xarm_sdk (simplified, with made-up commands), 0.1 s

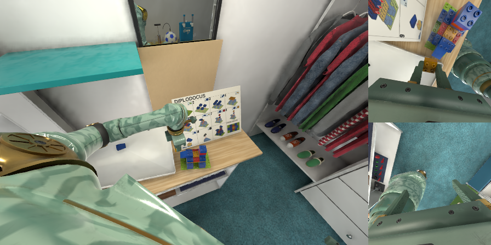R 246 -329 -4, 0 0 -100, 0 -100 0, 110. L 368 232 140, 1 0 -100, -64 -77 -1, 30. Base. Head 31 47. Camera 111 41 645, 58 35 -73, 51 -86 0
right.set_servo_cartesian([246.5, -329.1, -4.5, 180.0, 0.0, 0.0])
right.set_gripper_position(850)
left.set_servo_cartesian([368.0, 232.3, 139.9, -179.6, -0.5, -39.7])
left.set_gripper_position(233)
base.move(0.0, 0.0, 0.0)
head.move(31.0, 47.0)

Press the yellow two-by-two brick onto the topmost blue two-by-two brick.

right.set_servo_cartesian([246.4, -329.1, -4.3, 180.0, 0.0, 0.0])
left.set_servo_cartesian([392.8, 186.7, 160.4, -180.2, -0.3, -45.9])
left.set_gripper_position(2)
base.move(0.1, -0.1, 0.0)
head.move(30.8, 47.0)
